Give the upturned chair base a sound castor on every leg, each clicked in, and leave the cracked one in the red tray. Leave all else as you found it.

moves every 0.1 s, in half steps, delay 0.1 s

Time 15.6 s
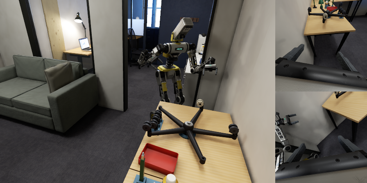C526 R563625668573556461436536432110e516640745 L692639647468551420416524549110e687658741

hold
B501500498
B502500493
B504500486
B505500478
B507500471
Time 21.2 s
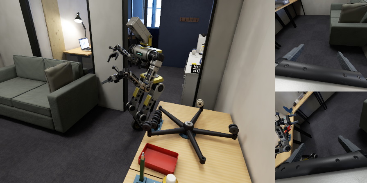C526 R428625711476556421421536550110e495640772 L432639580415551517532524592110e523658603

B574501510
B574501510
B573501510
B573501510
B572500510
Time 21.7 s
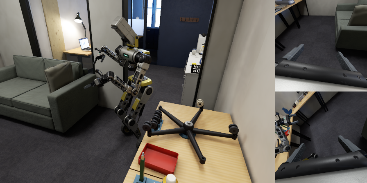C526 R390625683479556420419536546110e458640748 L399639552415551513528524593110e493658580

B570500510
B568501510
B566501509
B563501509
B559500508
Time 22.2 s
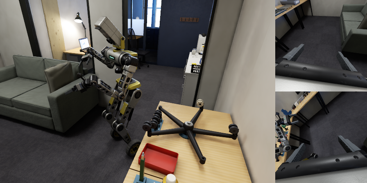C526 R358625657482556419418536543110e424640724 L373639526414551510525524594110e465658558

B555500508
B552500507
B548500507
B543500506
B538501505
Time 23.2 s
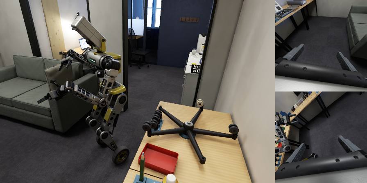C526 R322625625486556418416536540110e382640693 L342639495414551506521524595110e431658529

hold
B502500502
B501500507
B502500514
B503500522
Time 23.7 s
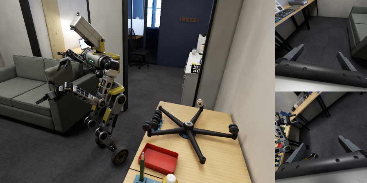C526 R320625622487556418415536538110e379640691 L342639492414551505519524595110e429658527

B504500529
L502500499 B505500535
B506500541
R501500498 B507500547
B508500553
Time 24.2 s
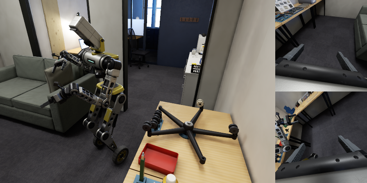C526 R316625606497556417411536527110e367640683 L355639481414551494507524597110e436658526

B509501558
B509501563
B509501568
R500500500 B510500572
B511500575
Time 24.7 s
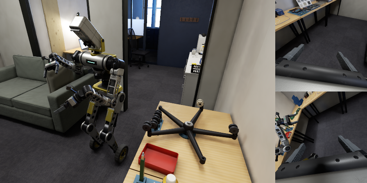C526 R315625576517556419407536506110e347640664 L382639464418551474484524596110e449658527

L501500498 B511501578
B511501581
B512501583
B512501583
B512501584
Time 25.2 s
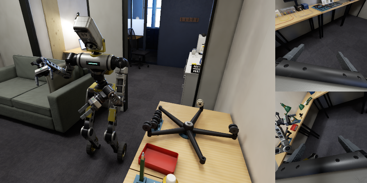C526 R323625539541556427410536477110e327640633 L421638451429551450456524587110e466658532

B512501584
B512501584
B512501582
B512501581
B511501578
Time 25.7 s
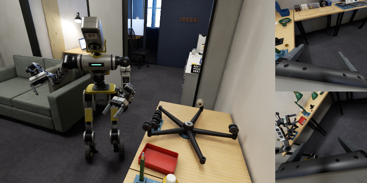C526 R343625505561556444421536450110e318640595 L463638452448550431431524569110e481658543

B510501575
B510500572
B510500568
B509500563
B508501558
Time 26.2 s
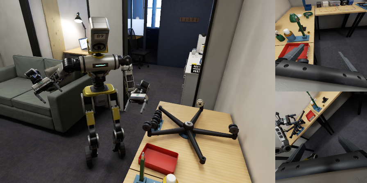C526 R366625483573556461436536432110e320640560 L496639462467551420416524549110e491658556

B507501553
B507500547
L498500499 B506500541
R498500499 B505500535
B504500528
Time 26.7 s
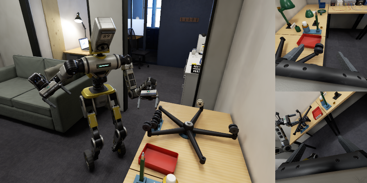C526 R389625470580556477451536421110e326640538 L519639476484551415408524531110e496658566

B503500521
R498500499 B502500514
R498500501 L499500498 B501500507
hold
hold
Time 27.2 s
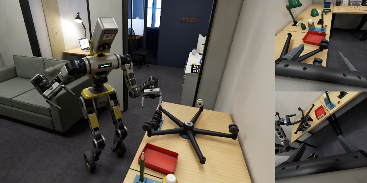C526 R395625467581556481456536418110e330640530 L525639481489551414406524525110e497658570

hold
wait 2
L502500501501500498500
L504500501499502496500
L508500502500502492500
L512502503499502487500
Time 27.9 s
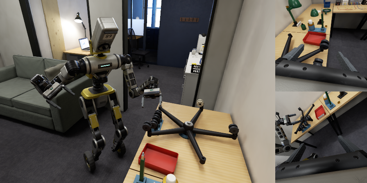C526 R395625467581556481456536418110e330640530 L526638481490551414407526526110e497658570

L515502504501504482500e507500504
L521504506500506477500e509498505
L526502505501508473500e513498506
L529502508502508469500e516498509
L533502509501510465500e518496511
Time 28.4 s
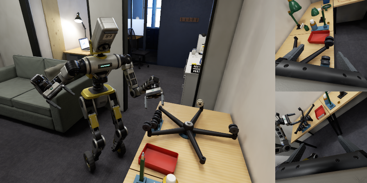C526 R395625467581556481456536418110e330640530 L531639482496553415416544531110e500657572

L536502512502512461500e519496514
L537502515505512458500e521496514
L541502516507514454500e522496517
L543502518507516452500e524494519
L546504521510518449500e523494521
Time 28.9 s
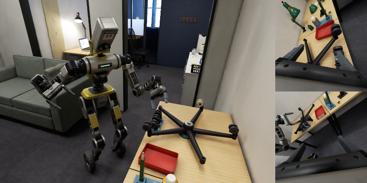C526 R395625467581556481456536418110e330640530 L542640486507555417443571542110e505656576

L545508525513520447500e525494523
L546508527515522446500e525494523
L545510531519526447500e526492526
L547512534521528446500e525490528
L546514538523530446500e524490532
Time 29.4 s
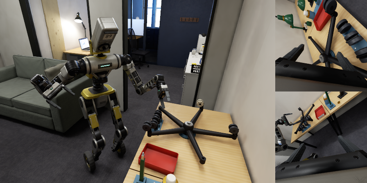C526 R395625467581556481456536418110e330640530 L554642493519560422493580560110e512654582

L542516543525532447500e523490536
L541518547528536450500e523490537
L540522551530538450500e523488537
L537522552532540451500e522486539
L534520555534542453500e522484539
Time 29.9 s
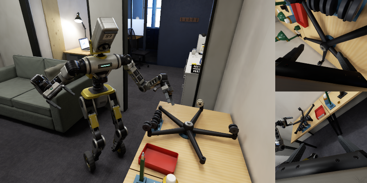C526 R395625467581556481456536418110e330640530 L566647505525567431549553569110e518652592

L534520557535546456500e520484541
L533520559535548458500e520482541
L531516560534550460500e520480541
L529512562536550460500e518478540
L529510562535552462500e518476538
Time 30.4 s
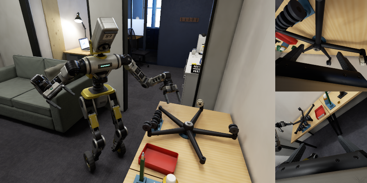C526 R395625467581556481456536418110e330640530 L575652521527577442588504547110e524647603

L527508561535554464500e518474538
L525504559534556466500e517472538
L525500559534556468500e517470536
L523498558536556468500e515470535
L522494556533556470500e514470533
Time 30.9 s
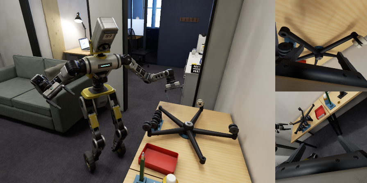C526 R395625467581556481456536418110e330640530 L582653538527585455594466493110e529640613

L520492553532556474500e512470530
L519490553532554476500e513468528
L517488550531554478500e513468528
L516486548530554481500e511468526
L513484543528552483500e510468524
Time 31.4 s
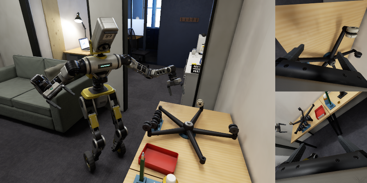C526 R395625467581556481456536418110e330640530 L587650552527590467566457438110e532631622

L512484541528552483500e508468523
L512484539527550485500e507470521
L511480536524548488500e508470517
L509480534522546489500e506472516
L508482529522544489500e506472516
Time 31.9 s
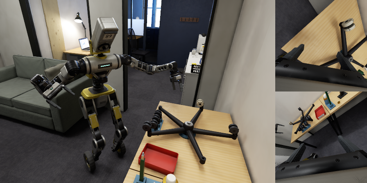C526 R395625467581556481456536418110e330640530 L590645563527593476523470407110e535623628

L507482527522540489500e506470514
L506482524519538493500e505474512
L506484522516534494500e504478509
L505486520516532494500e504478507
L503486518514528495500
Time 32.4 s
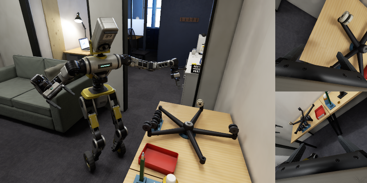C526 R395625467581556481456536418110e330640530 L592641569527595483486487402110e536616631

L502486515511526497500
L501488513511522497500
L502490509509518496500
L502492507507514498500
L502494507504512499500
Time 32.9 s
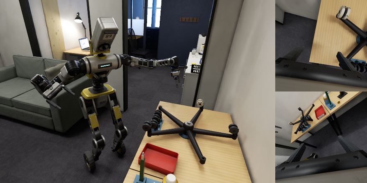C526 R395625467581556481456536418110e330640530 L593638573527595487465497406110e537611633

L501496504504508499500
L499498502
hold
hold
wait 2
R504500499
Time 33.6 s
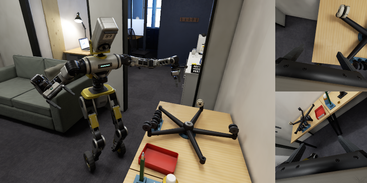C526 R395625467581556481456536418110e330640530 L593637574527596488461500408110e537609633

R510500494501498498500e505506489
R517500492503498497500e510510480
R524500490504498495500e513512475
R530498488504496495500e513512466
R535496485504494495500e516512457
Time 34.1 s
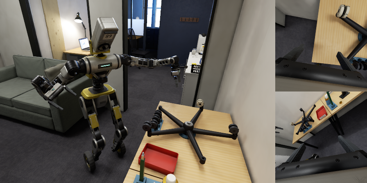C526 R399625466583553484459539418110e332642526 L593637574527596488461500408110e537609633

R540494482505494495500e520512450
R548494482505494495500e526512445
R553492481505492497500e529510442
R557490483505492497500e530504436
R560494487508492502500e532502436
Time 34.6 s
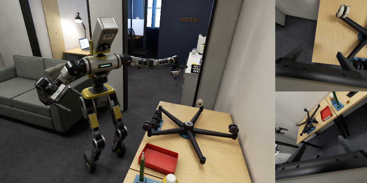C526 R412623461586551492466545417110e338645512 L593637574527596488461500408110e537609633

R563502497510492507500e536500437
R565508506513494514500e538498438
R561512511512494518500e540494438
R559512510509496519500e540490438
R556512509506498522500e539484440
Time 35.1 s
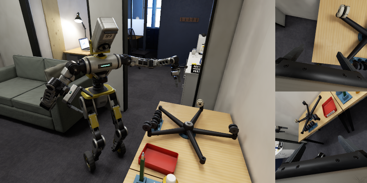C526 R429625461580560503466549420110e347644495 L593637574527596488461500408110e537609633

R550510508504500524500e539478440
R544510506501504525500e538472444
R539510502499506527500
R532510498497510526500
R524510496493512525500e527462456
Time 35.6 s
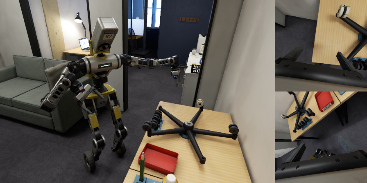C526 R442628462563577502453541422110e358637479 L593637574527596488461500408110e537609633

R519508493491514525500e524458457
R514506487489516524500e523458461
R509504484488516522500e519458468
R503502482486516519500e516460473
R499500481487518517500e511464476
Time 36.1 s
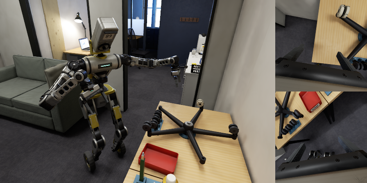C526 R446629459543589487434521427110e365626468 L593637574527596488461500408110e537609633

R497500481487518515500e508468479
R497498481489516511500e509468484
R495498482489514509500e506472487
R494498484490512507500e507474490
R495496488492510506500e507480491
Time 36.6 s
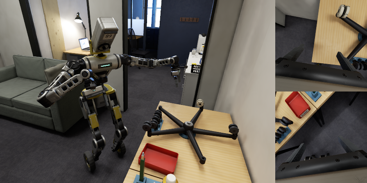C526 R445629454529591471422505437110e367617462 L593637574527596488461500408110e537609633

R496496491495506505500e504488495
R497498495497504503500e503494497
Re501496498
hold
hold
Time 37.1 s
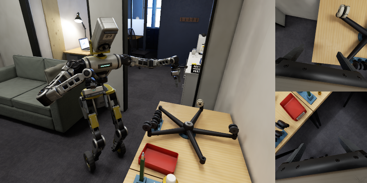C526 R444629452525591466419500441110e368614461 L593637574527596488461500408110e537610633

hold
B505500501
B516500503
R502502499 B530500505
R503504497500500500500 B542500506
B552500508
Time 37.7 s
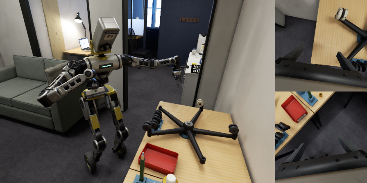C526 R448628448525591466420500440110e373614455 L597636570527596488461500408110e540610629

B558501509
B561501510
B562501510
B559500510
B553500509
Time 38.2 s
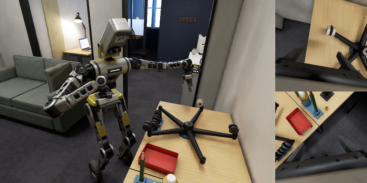C526 R472629423526591467422500437110e396614429 L616637551527596490465500407110e557609608

B544500507
R499498502 L499498502 B533500505
B520500503
hold
hold
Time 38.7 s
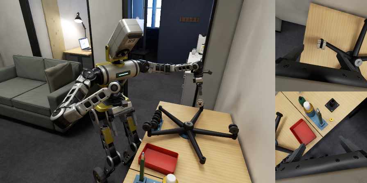C526 R488629407527591468424500436110e412614411 L629637538527596490467500406110e569609594

hold
hold
hold
hold
L500506500500500500460
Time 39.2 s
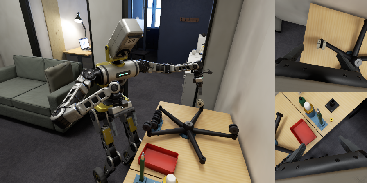C526 R489629407527591468424500435110e412614411 L629637538528596490467500406110e569609594

L508534494500498500500
L517566490
L524584490500496500500
L524588488
L522580489
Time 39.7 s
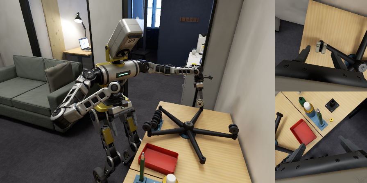C526 R489629407527591468424500435110e412614411 L632649537528596491469500405070e569613593

L519568493
L514550495
L509534496
L507516498
hold
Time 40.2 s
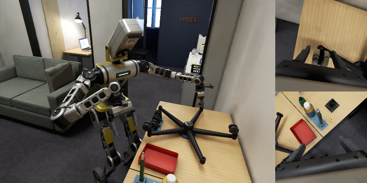C526 R489629407527591468424500435110e412614411 L637665535528596491469500405070e569619589

hold
L498500501500498500460
L499500502500498500460
L500500500500500500460
L502498501500500500490
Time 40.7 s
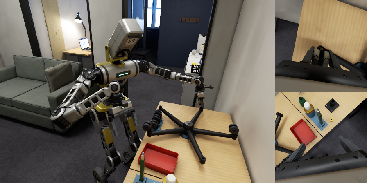C526 R489629407527591468424500435110e412614411 L637666535528596491470500405043e569620588

L502498501500500500490
L502498501500500500490
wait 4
L502482501
L502464501
L502440501
L499414498e511476499
L489426489500504500500
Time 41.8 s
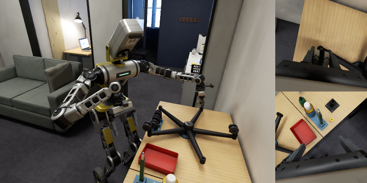C526 R489629407527591468424500435110e412614411 L637660535528596491470500405043e570617589

L480428476498508499500
L459448453493518496500
L441478430490528493500
L429502418487532494500
L427506413487532494500e493532490
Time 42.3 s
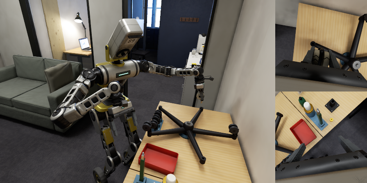C526 R489629407527591468424500435110e412614411 L629645525529594483457497410043e571615589

L427506413487532494500e494534484
L427504413487532494500e497532481
L426504415487532494500e498530477
L426506415487532494500e498532470
L426504415488532492500e499534465
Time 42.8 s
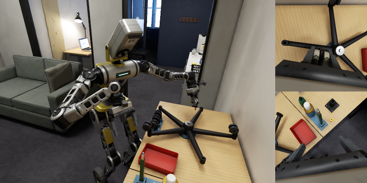C526 R489629407527591468424500435110e412614411 L608647502527589464432491427043e570623585

L426504415488534492500e499534460
L424504415487534494500e498534456
L424504415487532494500e497534451
L424506417488532492500e494534446
L425504417488532492500e493534444
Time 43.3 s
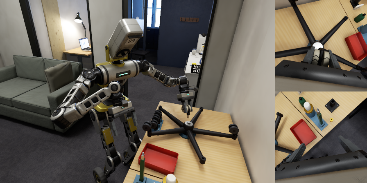C526 R489629407527591468424500435110e412614411 L588648479518583447413489452043e569632573

L424504417487532494500e491530442
L424504417487532494500e488528439
L423504418487532494500e490522439
L423504418487532494500e503502445
L423504418488532492500e516482448
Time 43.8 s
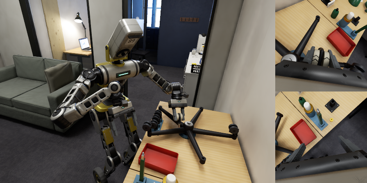C526 R489629407527591468424500435110e412614411 L567650456505575434402491482043e566640557

L423504418488532492500e521470446
L423504418487532494500e520468441
L424506421489530495500e518466436
L430512424489528495500e514464435
L441522430491526495500e508464440
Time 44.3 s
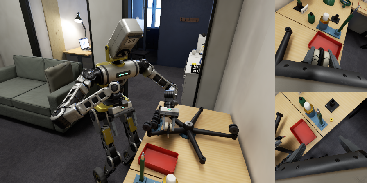C526 R489629407527591468424500435110e412614411 L545651433489567427401497512043e571633540

L462540444494516498500e503472451
L482548460e499482465
L497534481e498492483
Le501496496
hold
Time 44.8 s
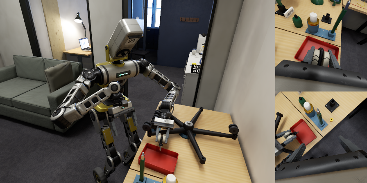C526 R489629407527591468424500435110e412614411 L536660420481564426403500525043e571627529

hold
L498522477e496492478
L499544452e490482454
L498560448e486482446
L499564458e484486454
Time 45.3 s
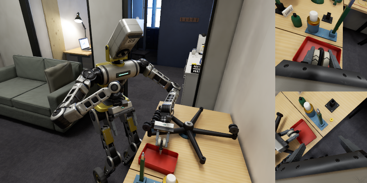C526 R489629407527591468424500436110e412614411 L535665415481564426403500525043e570625524

L501558475e486492467
L501548490e491494481
L500538500e494498490
L499528502e496500493
L501516502
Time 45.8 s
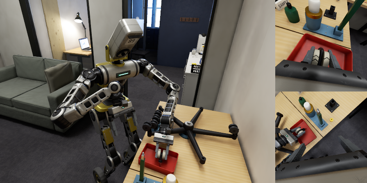C526 R489629407527591468424500435110e412614411 L535679409481564426403500525043e567623516

hold
L501508502502500499500
hold
hold
L501508502502500499518
hold
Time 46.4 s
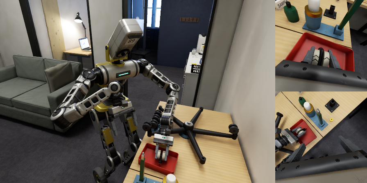C526 R489629407527591468424500435110e412614411 L535680409481563425403500525043e567623515

hold
L500500500502500501500
L500494500
L501468504e516472502
L503434511500500500496e530444504
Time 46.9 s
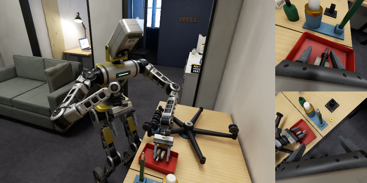C526 R489629407527591468424500435110e412614411 L535680409481564426403500525061e567623515

L507412519e536436514
L506406524
L506404531
L508406538
L509422548502496501500
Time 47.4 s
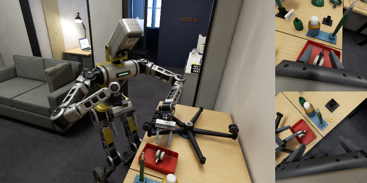C526 R489629407527591468424500435110e412614411 L537656416481564426403500525057e576608520

L508442552506490502500
L508462548510480503500
L507480541513472504500
L508488540515468504500
L509492542515468504500
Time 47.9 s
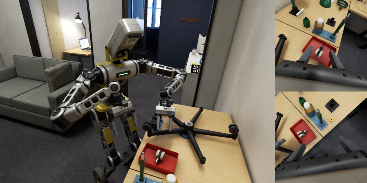C526 R489629407527591468424500435110e412614411 L539644428490569428401497511057e581600529

L509494544514468502500
L508496548514468502500
L507496550515468504500
L506496552515468504500
L506498552515468504500
